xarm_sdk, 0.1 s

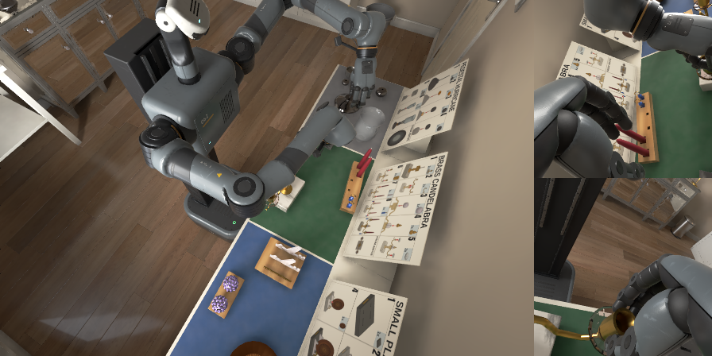R 414 105 188, 0 -4 -100, -92 40 -2, 24, tips 16 26 124, 25 66 125, 6 67 125, -13 40 66. L 500 298 323, 3 5 -100, -50 86 3, 39, tips 17 -19 124, 26 -74 125, 6 -75 125, -13 -40 66. Base. Camera 539 -428 996, -21 40 -89, 88 47 0
right.set_servo_cartesian([413.8, 105.3, 188.1, -178.9, -1.9, -113.8])
right.set_gripper_position(211)
right.move_thumb(16.4, 26.1, 123.6)
right.move_index(25.3, 66.3, 124.6)
right.move_middle(5.6, 66.6, 124.6)
right.move_ring(-13.1, 40.2, 66.2)
left.set_servo_cartesian([500.1, 297.8, 322.5, 178.5, 2.8, -149.9])
left.set_gripper_position(344)
left.move_thumb(17.1, -19.0, 123.8)
left.move_index(26.0, -74.2, 125.1)
left.move_middle(5.6, -74.5, 124.9)
left.move_ring(-13.1, -40.0, 66.3)
base.move(0.0, 0.0, 0.0)

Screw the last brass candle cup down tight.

right.set_servo_cartesian([413.0, 104.7, 188.1, -178.6, -1.5, -127.9])
right.set_gripper_position(215)
right.move_thumb(16.6, 24.1, 123.6)
right.move_index(25.3, 67.5, 124.6)
right.move_middle(5.6, 63.3, 124.6)
right.move_ring(-13.3, 40.1, 65.7)
left.set_servo_cartesian([499.9, 297.3, 322.8, 178.5, 2.8, -150.0])
left.set_gripper_position(348)
left.move_thumb(17.0, -19.1, 123.8)
left.move_index(26.3, -74.2, 125.0)
left.move_ring(-13.3, -40.0, 66.4)
